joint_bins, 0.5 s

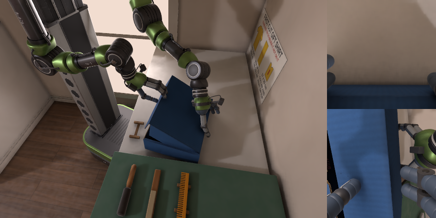R joints -12 -12 123 5 -101 -2, 489 -111 180, 73 25 -63, 63 11 77, 47, tips 0 -33 146, 12 30 147, -12 31 147. L joints -23 32 51 31 -45 93, 711 -49 76, 46 9 -88, 10 -99 -4, 110, tips 0 64 146, 12 -63 147, -12 -63 147. Torso joints 719. Base. Camera 773 -562 730, -33 56 -76, 87 49 -2

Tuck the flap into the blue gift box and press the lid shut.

128 130 118 127 132 128 97 128 128 128 128 129 128 128 129 128 128 128 128 128 128 128 192 128 120 129 128 133 129 128 133 129 128 128 128 128
